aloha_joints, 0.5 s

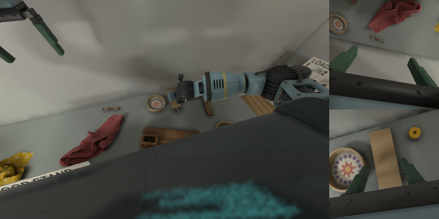R joints 93 43 -99 108 -143 67 82, 538 -195 60, 53 -2 -85, -2 -100 1, 69. L joints 124 37 -74 84 99 -115 51, 517 235 416, 0 0 -100, 0 100 0, 110. Torso joints 457. Base. Head -16 57. Camera 150 -19 579, 52 -15 -84, -28 -96 0
[2.166, 0.647, -1.291, 1.466, 1.735, -2.007, 0.884, 1.00, 1.615, 0.743, -1.731, 1.884, -2.494, 1.165, 1.426, 0.63, 0.457, 0.000, 0.000, 0.000, -0.281, 0.998]

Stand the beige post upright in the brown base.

[2.166, 0.648, -1.291, 1.466, 1.735, -2.007, 0.884, 1.00, 1.572, 0.707, -1.732, 1.774, -2.515, 1.096, 1.399, 0.63, 0.457, 0.000, 0.000, 0.000, -0.280, 0.997]
